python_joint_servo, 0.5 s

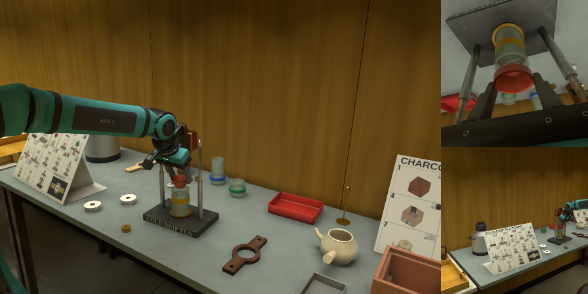R joints 15 -15 120 4 48 -8, 578 -129 159, 44 -7 -90, 16 99 0, 59. Base. Camera -334 -632 610, 88 35 -32, 37 -93 1
arm.servo_j([0.264, -0.255, 2.103, 0.063, 0.839, -0.135])
arm.gripper.move(0.059)
base.move(0.000, 0.000, 0.000)

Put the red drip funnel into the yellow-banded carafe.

arm.servo_j([0.264, -0.249, 2.125, 0.065, 0.811, -0.137])
arm.gripper.move(0.049)
